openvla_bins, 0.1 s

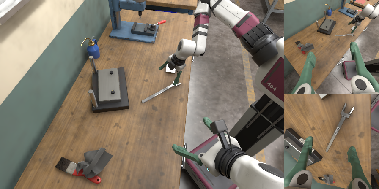R 144 -105 1031, -25 51 82, 64 72 -25, 100. L 139 114 523, -38 -22 90, 77 -62 17, 100. Camera 900, 0 -60 -80

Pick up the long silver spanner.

127 131 131 126 132 127 186 128 128 128 128 128 128 255
